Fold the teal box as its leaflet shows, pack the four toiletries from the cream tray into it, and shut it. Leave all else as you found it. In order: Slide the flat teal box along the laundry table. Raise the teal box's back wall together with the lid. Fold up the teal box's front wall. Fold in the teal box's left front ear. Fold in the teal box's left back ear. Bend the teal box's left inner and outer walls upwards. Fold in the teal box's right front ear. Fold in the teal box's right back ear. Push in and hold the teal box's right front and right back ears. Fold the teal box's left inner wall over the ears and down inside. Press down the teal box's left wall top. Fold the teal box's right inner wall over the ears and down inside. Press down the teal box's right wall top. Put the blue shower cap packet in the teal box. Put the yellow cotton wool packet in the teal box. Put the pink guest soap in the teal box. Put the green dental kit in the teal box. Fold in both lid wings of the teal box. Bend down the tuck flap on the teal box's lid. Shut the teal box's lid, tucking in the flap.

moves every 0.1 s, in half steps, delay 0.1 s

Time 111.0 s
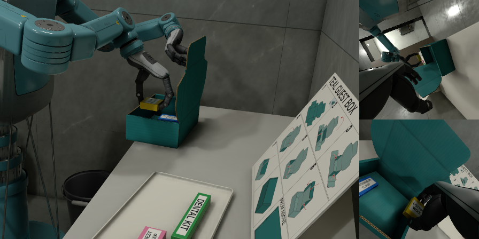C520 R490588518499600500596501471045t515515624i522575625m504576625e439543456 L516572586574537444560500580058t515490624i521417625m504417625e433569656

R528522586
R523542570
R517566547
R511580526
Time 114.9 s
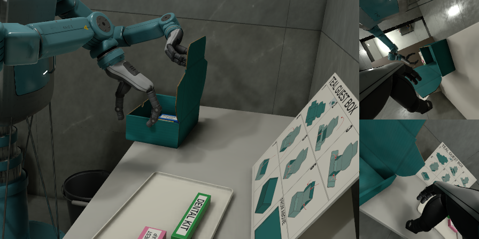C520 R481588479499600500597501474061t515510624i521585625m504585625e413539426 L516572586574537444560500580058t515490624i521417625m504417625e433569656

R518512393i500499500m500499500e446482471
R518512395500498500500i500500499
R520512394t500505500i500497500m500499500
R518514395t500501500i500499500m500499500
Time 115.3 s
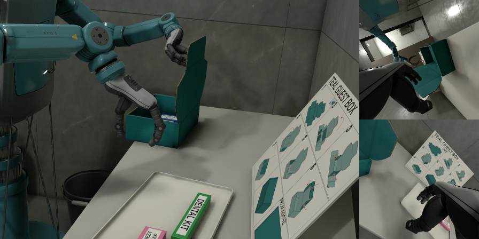C520 R484590459498600500597502474060t515510624i521584625m504584625e401536420 L516572586574537444560500580058t515490624i521417625m504417625e433569656

R518512393m500499500
R518510393499498498500t500499500i500499500
R520512394m500499500
R520512394
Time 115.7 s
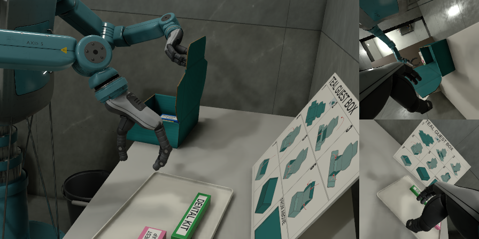C520 R489593434498600500597502475057t515511624i521583625m504583625e396535418 L516572586574537444560500580058t515490624i521417625m504417625e433569656

R518512395t500501500m500499500
R518512395e519500506
R518512395500498500500t500505500i500497500m500498500
R518510400t500501500i500499500m500499500
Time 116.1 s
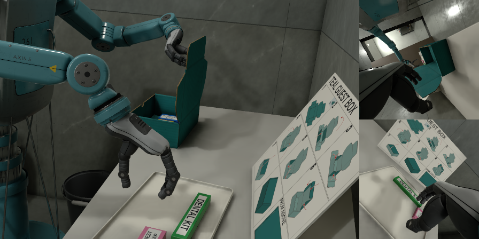C520 R492595414499600501597501476056t515511624i521582625m504583625e398536419 L516572586574537444560500580058t515490624i521417625m504417625e433569656

R509508438
R503504476
hold
hold
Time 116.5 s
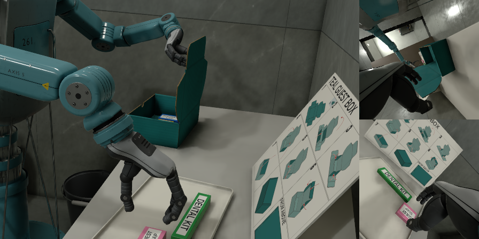C520 R495597398499600501597502477053t515513624i521581625m504581625e404537421 L516572586574537444560500580058t515490624i521417625m504417625e433569656

R502526499498502501500t500499500i500501500
R504552499498504501500
R502558499
R502548499
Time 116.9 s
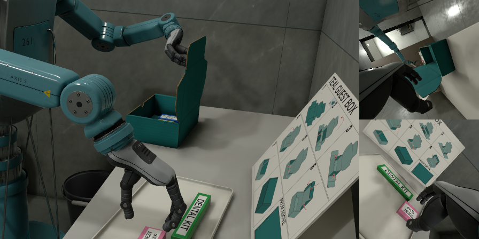C520 R495600398499600500597501476054t515513624i521581625m504581625e405539422 L516572586574537444560500580058t515490624i521417625m504417625e433569656

R499538498
R500530500
R500516500
hold
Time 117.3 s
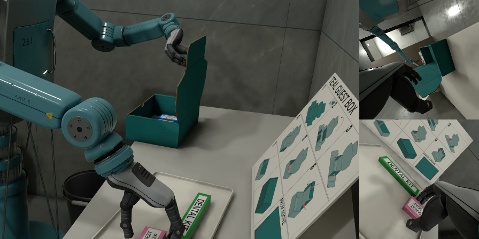C520 R495610397498600500597502475054t515512624i521581625m504581625e407543424 L516572586574537444560500580058t515490624i521417625m504417625e433569656

R500502500500502500500
Rt500503500i500497500m500497500
R500500500t500509500i500492500m500491500
Rt500512500i500488500m500488500
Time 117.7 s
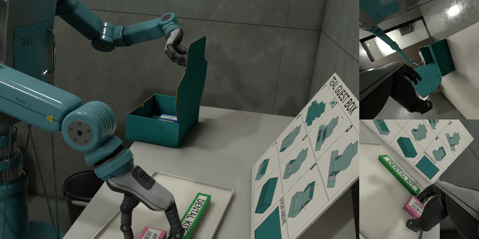C520 R495612397499600500597501474054t515512624i521581625m504581625e407544424 L516572586574537444560500580058t515490624i521417625m504417625e433569656

Rt500511500i500488500m500488500
Rt500505500i500495500m500494500
Rt500502499i500500499m500500499
Rt501507498i500498499m500500498
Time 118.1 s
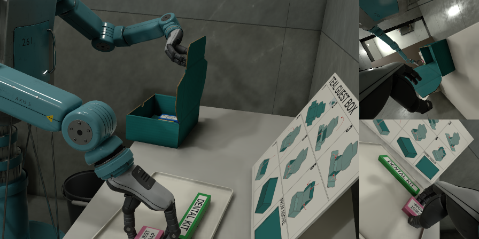C520 R496611397499600500597501474037t515519625i521571626m504571626e407544424 L516572586574537444560500580058t515490624i521417625m504417625e433569656

Rt501511498i500495499m500498499
R500496500m500497499
R500478500i500493499m500495499
R500458500i500492499
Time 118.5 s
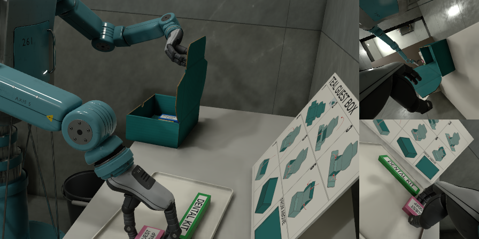C520 R495611397498600500597502474036t515521624i521572625m504572625e407544424 L516572586574537444560500580058t515490624i521417625m504417625e433569656

R500448500t500510498
R500448500
R500468500
hold
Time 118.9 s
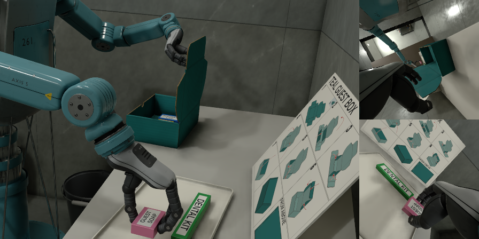C520 R496601397499600500597501474036t515521624i521571626m504571625e405540422 L516572586574537444560500580058t515490624i521417625m504417625e433569656

hold
hold
R495492542e482486489
R489486583e469482483
R486484599e470484485
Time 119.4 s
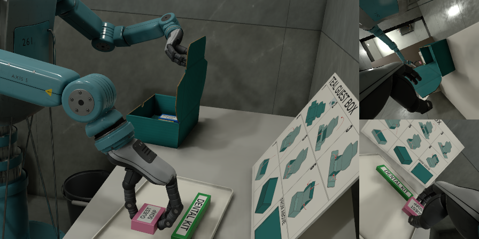C520 R495600398498600500597501474036t515521624i521571626m504571625e403538421 L516572586574537444560500580058t515490624i521417625m504417625e433569656

R484486598e480490490
R484486598502502499500e483492493
R484484598
R484484598
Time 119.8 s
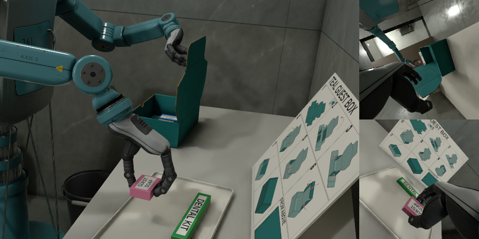C520 R492597421499600500596501474036t515521624i521571626m504571625e398536419 L516572586574537444560500580058t515490624i521417625m504417625e433569656

R486486597
R486488597
R484486598501502502500
R484486600
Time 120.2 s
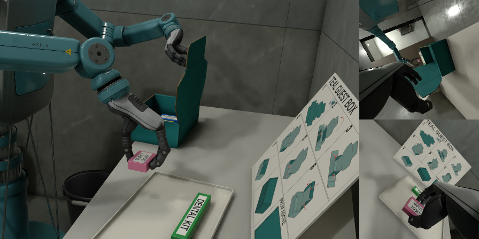C520 R489594442499600500596501473036t515521624i521571626m504571625e399536419 L516572586574537444560500580058t515490624i521417625m504417625e433569656

R486486599e537504515
R486486597e542502518
R484486598500500500500e545504523
R484486598e549510528
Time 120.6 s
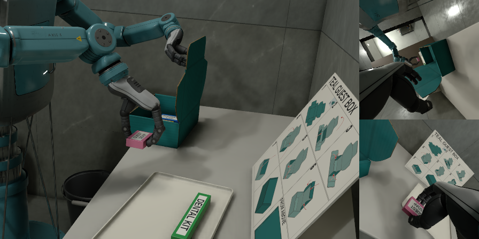C520 R485590463499600500596501472036t515521624i521571626m504571625e406537422 L516572586574537444560500580058t515490624i521417625m504417625e433569656

R486486597500502500500e555510534
R493488599e565510544
R501492601e571510555
R513496603e572512565
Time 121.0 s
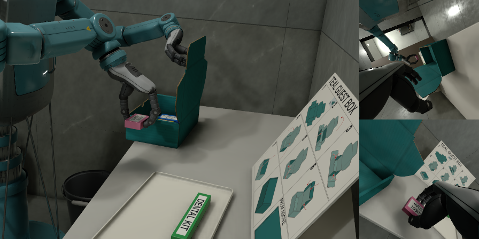C520 R482588484499600500596501471036t515521624i521571626m504571625e418539430 L516572586574537444560500580058t515490624i521417625m504417625e433569656

R522500604e574510577
R528502605e570510584
R532508603e560510588
R530522591e546516582
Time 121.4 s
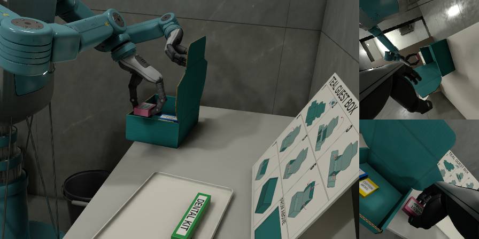C520 R486587503499600500596501471036t515521624i521571626m504571625e433541445 L516572586574537444560500580058t515490624i521417625m504417625e433569656

R525540576e531524570
R519564551e514534550
R512580530e502538533
R506578513
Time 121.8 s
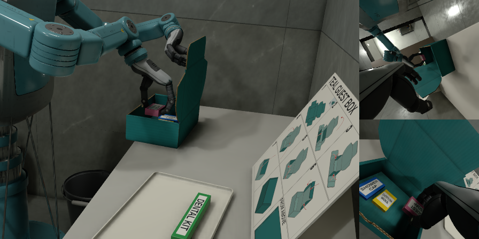C520 R492596522498600499596501471036t515521624i521571626m504571625e441546461 L516572586574537444560500580058t515490624i521417625m504417625e433569656

R501566504
R500546500
R500530500t501508499i499495499m500497500
R500516500t500503500i500498500m500499500
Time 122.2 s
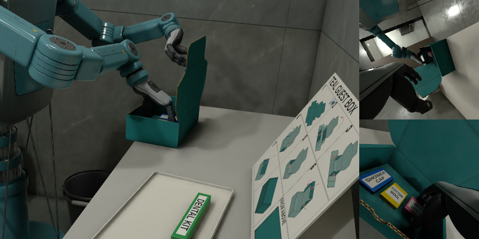C520 R493610524499600500596501471036t515521624i521571626m504571625e439553464 L516572586574537444560500580058t515490624i521417625m504417625e433569656

Rt500499500i500501500m500501500
Rt500499500i500501500
Rt500498500i500502500m500502500
Rt500498500i500503500m500503500
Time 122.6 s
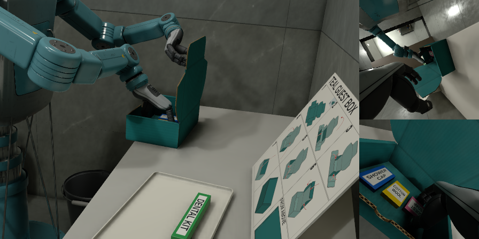C520 R493612524499600500596501471038t515519625i521572626m504572626e439554464 L516572586574537444560500580058t515490624i521417625m504417625e433569656

Rt500495500i500507500m500506500
Rt500493500i500509500m500509500
hold
Ri500503500
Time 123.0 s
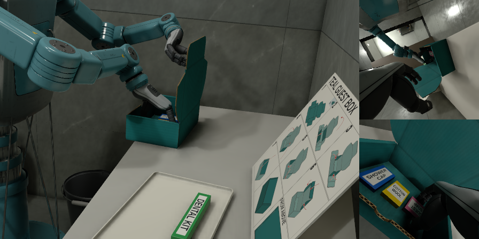C520 R493612524499600500596501471052t515513625i521581626m504580626e439554464 L516572586574537444560500580058t515490624i521417625m504417625e433569656

hold
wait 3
R500474500
R499446498
R495426491e509460482
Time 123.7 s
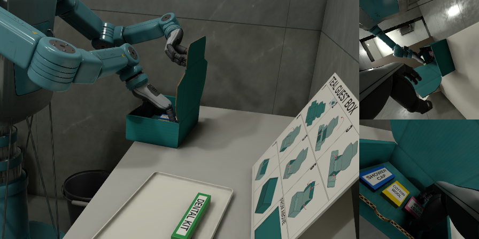C520 R493610524499600500596501471056t515511625i521582626m504583626e439553464 L516572586574537444560500580058t515490624i521417625m504417625e433569656

R487418481e504456473
R481422460e491460454
R474436439t500501500i500499500m500499500e479468437
R469460418e464476421
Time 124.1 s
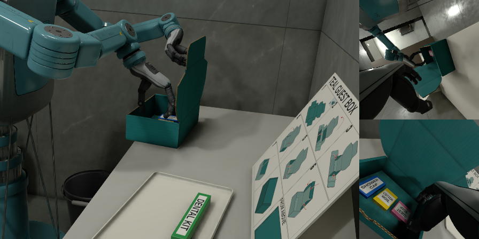C520 R490594519499600500596501471056t515511625i521582626m504583626e439545458 L516572586574537444560500580058t515490624i521417625m504417625e433569656

R468478403501502502500e447482414
R470488396e436484414
R474494395500502500500t500501500e429486418
R487500395i500499500m500499500e428488429
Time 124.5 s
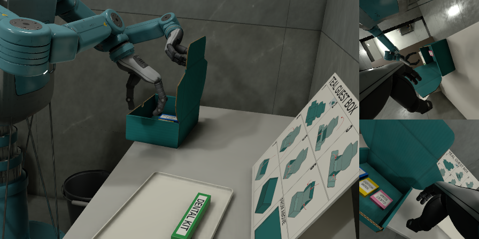C520 R484587500499600500596501471055t515512625i521582626m504582626e429541440 L516572586574537444560500580058t515490624i521417625m504417625e433569656

R504502396i500500499e433486442
R523508398t500504499i500497499m500498499e444488457
R539512401500502500500t501500500i500500499m500499500e459492471
R547514400t500501500i500499500m500499500e470494480
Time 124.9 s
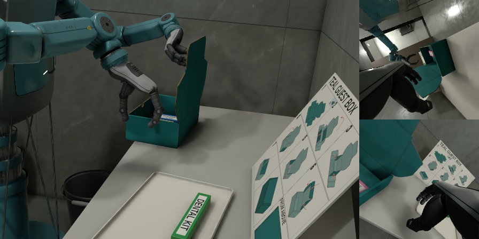C520 R484588478499600500595501470052t515514624i521580625m504581626e415538427 L516572586574537444560500580058t515490624i521417625m504417625e433569656

R552516401500502500500e479496488
R552514401
R550514402m500499500
R550516402
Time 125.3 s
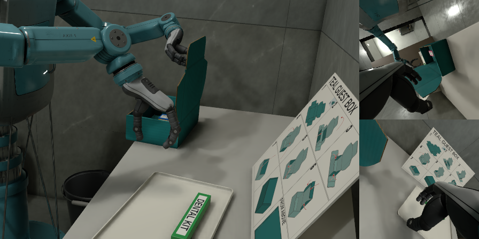C520 R495591457499600501595502469051t515514624i521580625m504580626e410537424 L516572586574537444560500580058t515490624i521417625m504417625e433569656

R552516403499502498500
R552514403i500499500
R552514401i500500501
R550514404498502501500t500504499i500498500m500498499
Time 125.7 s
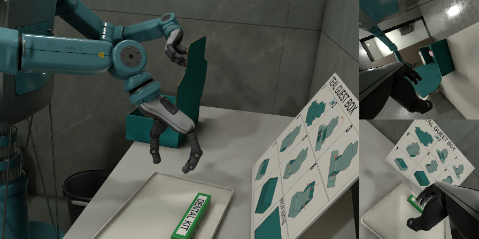C520 R505594436499600501595501468050t515514624i521579625m504579626e412538426 L516572586574537444560500580058t515490624i521417625m504417625e433569656

R549514410t500501500i500499500m500499500
R532508443
hold
R502498499499500498500
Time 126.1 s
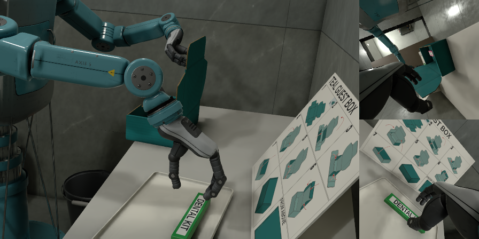C520 R514597419498600501595502467047t515516624i521578625m504578625e420540432 L516572586574537444560500580058t515490624i521417625m504417625e433569656

hold
R501506502
R503528501
R503550501500502500500e510514511
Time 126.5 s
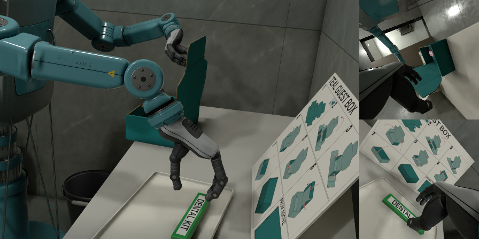C520 R515597418499600500595501468048t515515624i521578625m504578625e420540432 L516572586574537444560500580058t515490624i521417625m504417625e433569656

R503554501
R502548499
R500540500
R500530500
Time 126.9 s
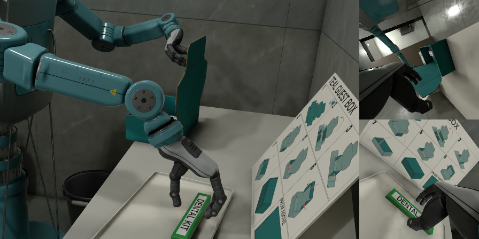C520 R515607418499600500594501467048t515515624i521578625m504578625e423543435 L516572586574537444560500580058t515490624i521417625m504417625e433569656

R500518500
hold
hold
Rt500503500i500497500m500497500
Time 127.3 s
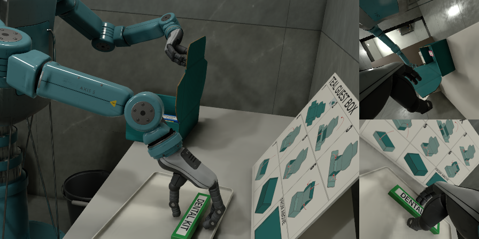C520 R515612418499600500594501467048t515515624i521578625m504578625e423545436 L516572586574537444560500580058t515490624i521417625m504417625e433569656

Rt500508500i500492500m500491500
Rt500512500i500488500m500488500
Rt500511500i500488500m500487500
Rt500510500i500489500m500494500
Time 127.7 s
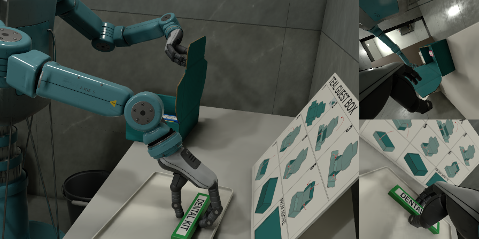C520 R515612418499600500594501467034t515522624i521571625m504570626e423545436 L516572586574537444560500580058t515490624i521417625m504417625e433569656

Rt500499500i500498500m500499500
Rt500503499i500499499m500499499
Rt501508497i500497498m500497498
R500496500t501511497i500494498m500496498
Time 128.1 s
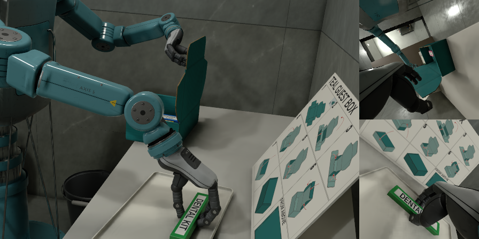C520 R515612418499600500594501467026t515525625i521565625m504566626e423545436 L516572586574537444560500580058t515490624i521417625m504417625e433569656

R500478500
R500458500m500496499
R500448500
R500450500
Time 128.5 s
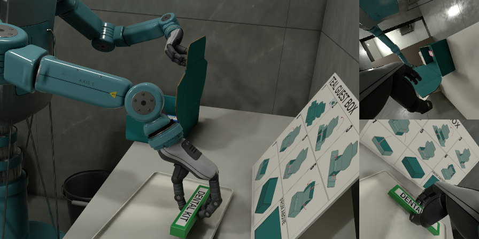C520 R515607418499600500594501467024t515526624i521565625m504565625e422544435 L516572586574537444560500580058t515490624i521417625m504417625e433569656

R501466502
hold
hold
hold
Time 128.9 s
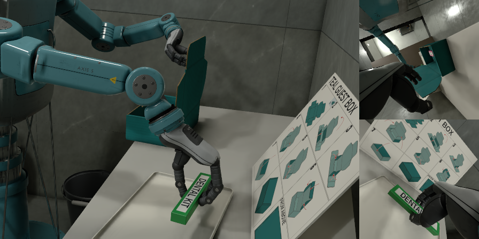C520 R515600418499600500594501467024t515527624i521565625m504565625e421541433 L516572586574537444560500580058t515490624i521417625m504417625e433569656

R484492535
R468486569500498500500
R458482585
R457484586e469488476
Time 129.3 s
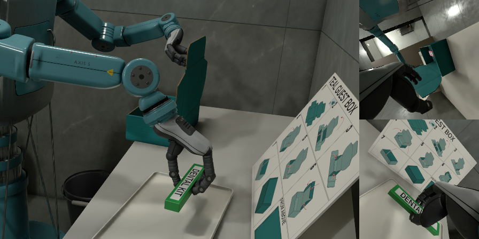C520 R511598427499600500595501467024t515527624i521565625m504565625e417540429 L516572586574537444560500580058t515490624i521417625m504417625e433569656

R457486588501498502500e477488482
R457484588
R457484588
R457484586500498500500
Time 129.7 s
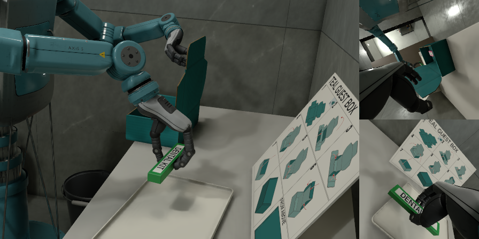C520 R503595443499600500595501468024t515527624i521565625m504565625e412538425 L516572586574537444560500580058t515490624i521417625m504417625e433570656

R457484586
R458484585503498501500
R459484587503498501500
R459484587e521496512
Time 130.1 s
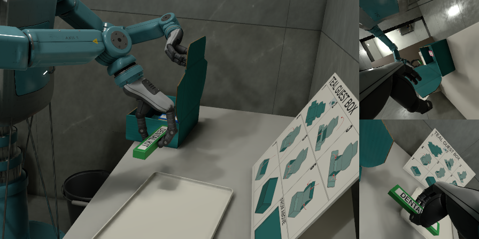C520 R493591464499600500595501469024t515527624i521565625m504565625e411539425 L516572586574537444560500580058t515490624i521417625m504417625e433570656

R459484587501498502500
R461484586
R470488590500498500500
R484492594500498500500
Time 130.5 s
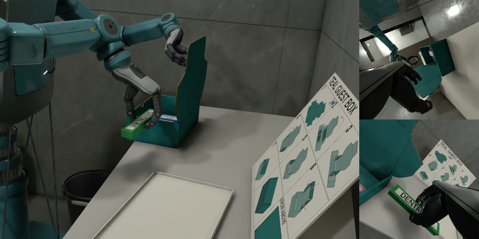C520 R485588480499600500595501470024t515527624i521565625m504565625e417539429 L516572586574537444560500580058t515490624i521417625m504417625e433569656

R505496597e566506560
R520498601
R529500602
R530502604
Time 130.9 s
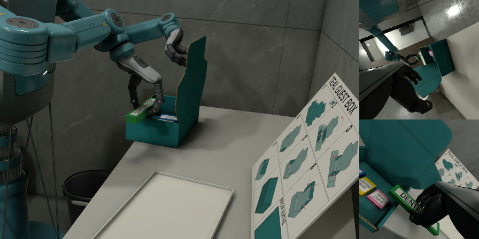C520 R485587500499600500596501471024t515527624i521565625m504565625e430541441 L516572586574537444560500580058t515490624i521417625m504417625e433569656

R530502604e556504593
R532504603e548500594
R531512595e536504591
R528526586e524514585
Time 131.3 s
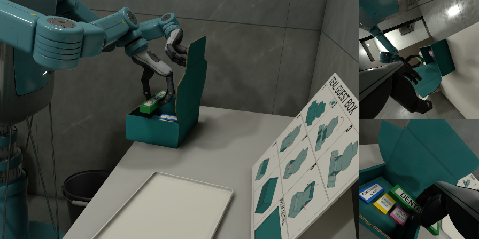C520 R492588523499600500596501471024t515527624i521565625m504565625e442542461 L516572586574537444560500580058t515490624i521417625m504417625e433570656

R521546565e513522565
R516562541e502528546
R509566520
R502560508
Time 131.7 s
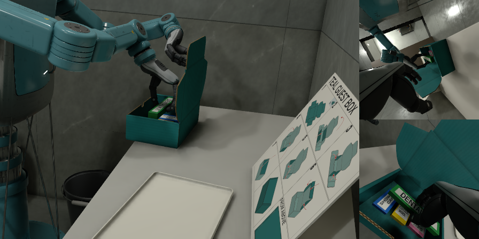C520 R497598537498600500596501471024t515527624i521565625m504565625e445546476 L516572586574537444560500580058t515490624i521417625m504417625e433569656

R501546502
R502528499t500507499i499495499
R499514498t500502500i500498500m500499500
Rt500499500i500501500m500501500
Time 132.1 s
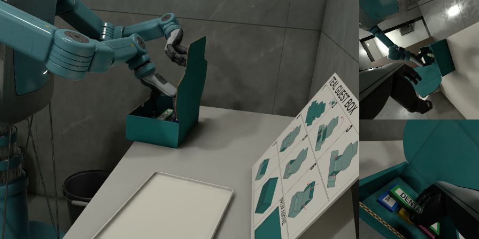C520 R497607538499600500596501471024t515526624i521565625m504565625e444551478 L516572586574537444560500580058t515490624i521417625m504417625e433569656

R500500500t500499500i500502500m500502500
Rt500499500i500502500m500502500
Rt500498500i500503500m500503500
Rt500495500i500506500m500507500
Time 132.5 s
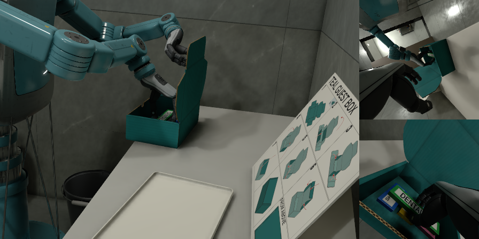C520 R497607538499600500596501471028t515524624i521567625m504567626e444551478 L516572586574537444560500580058t515490624i521417625m504417625e433569656

Rt500493500i500508500m500509500
hold
hold
hold
